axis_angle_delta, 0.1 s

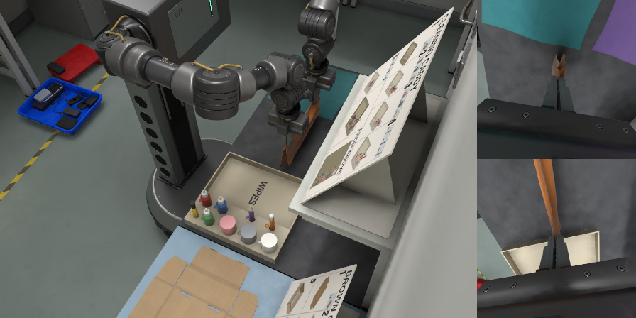R 504 -94 132, 0 0 -100, 100 8 0, 2. L 489 102 132, 0 -1 -100, 100 8 0, 2. Base. Camera 947 -884 1253, -38 47 -80, 83 54 -8

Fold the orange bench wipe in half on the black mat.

right position: 0.7 0.0 0.7; rotation: -0.91 -0.42 0.02 0.3; gripper: 0.0
left position: 0.7 0.1 0.6; rotation: 0.99 -0.09 0.10 0.3; gripper: 0.1
base: 0.0 0.0 0.0
